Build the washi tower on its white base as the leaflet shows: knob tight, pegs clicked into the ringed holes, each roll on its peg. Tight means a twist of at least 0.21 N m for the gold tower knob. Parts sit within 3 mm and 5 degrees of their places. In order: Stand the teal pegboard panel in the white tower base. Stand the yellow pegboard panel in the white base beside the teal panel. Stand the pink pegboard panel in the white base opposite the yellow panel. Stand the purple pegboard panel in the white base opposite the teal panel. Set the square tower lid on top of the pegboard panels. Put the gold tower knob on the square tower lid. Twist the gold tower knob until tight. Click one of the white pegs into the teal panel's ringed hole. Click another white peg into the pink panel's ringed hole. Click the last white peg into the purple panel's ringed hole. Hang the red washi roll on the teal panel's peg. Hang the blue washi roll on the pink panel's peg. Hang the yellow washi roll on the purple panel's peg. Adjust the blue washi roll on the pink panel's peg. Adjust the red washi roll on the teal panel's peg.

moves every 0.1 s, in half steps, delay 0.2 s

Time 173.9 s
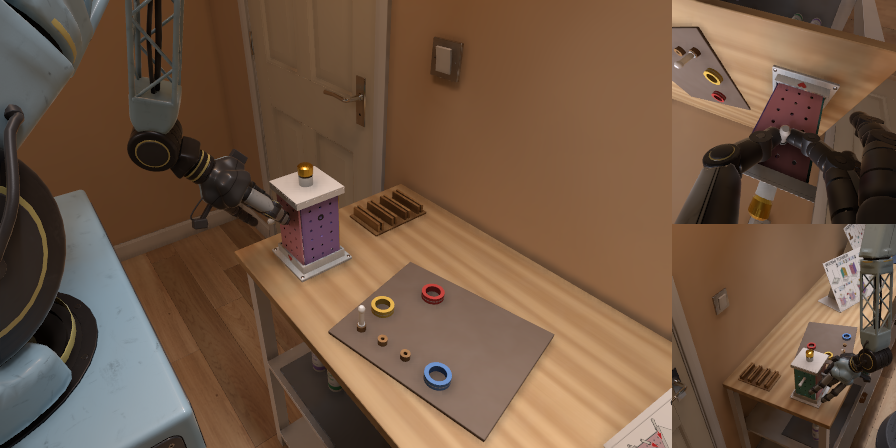C535 R465632440565573522441529575004t500485675i530594676m500512677r470594676e454473400

hold
hold
hold
hold
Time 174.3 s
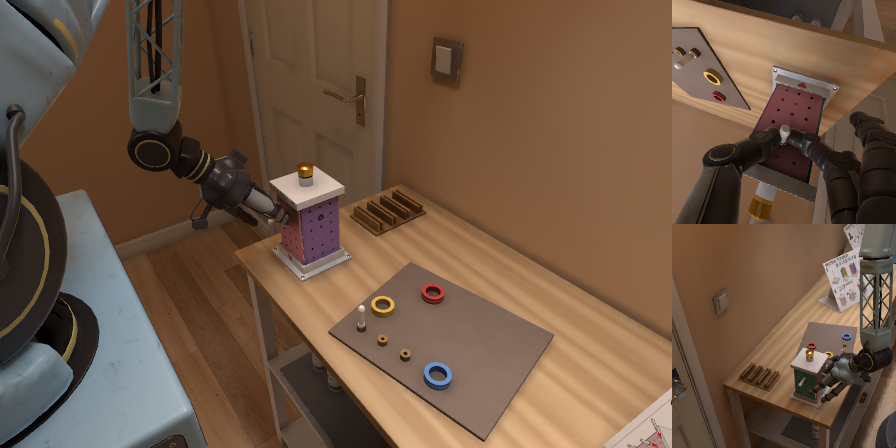C535 R465632439564573522441529575004t500485675i530594676m500512677r470594676e454473400

hold
R502498499
hold
R499500498
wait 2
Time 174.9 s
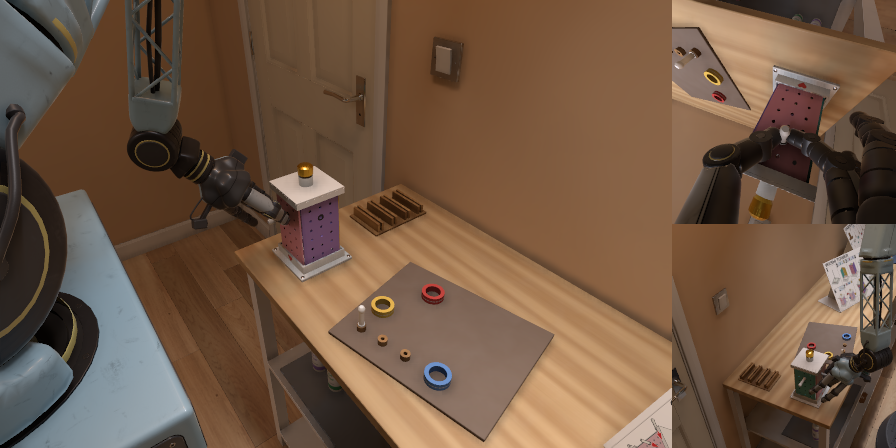C535 R465632439565573522441529575004t500485675i530594676m500512677r470594676e454472400

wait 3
R503498501t500510496m500483493
Rt500504499m500494498
Rt500499500m500501500
hold
Rt500499500
Rt500499500m500500499
Rt500497500i500504498m500503500r500504498
Rt500492500i500513494m500507500r500512494
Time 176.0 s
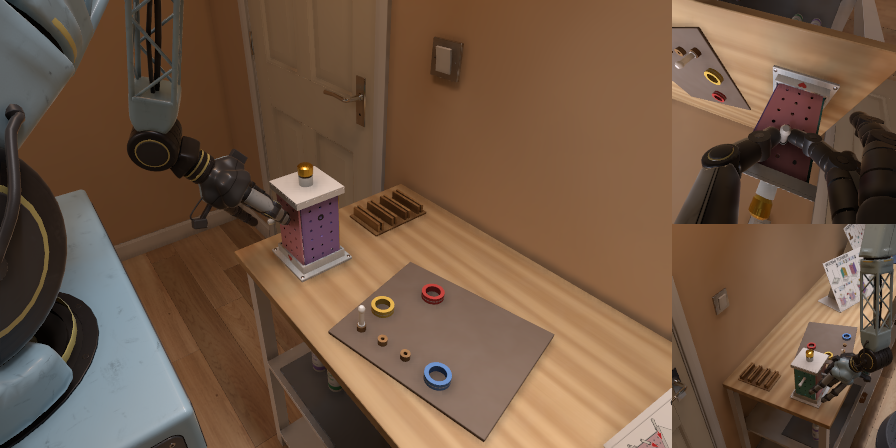C535 R465632439565573522441529575008t500484675i530594676m500515678r470594676e454472400

Ri500520489m500508500r500516491
Rt500495500i500520488m500505500r500521488
Ri500515490
Ri500512491r500511492
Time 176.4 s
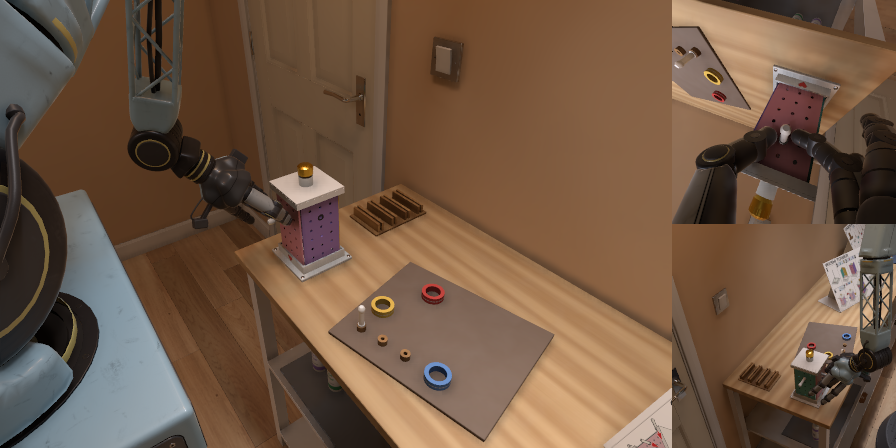C535 R466632440565573522441529575020t500477675i530609669m500521678r470606670e454472400

Rr500507494
Ri500504496r500506495
Ri500503497r500505496
hold
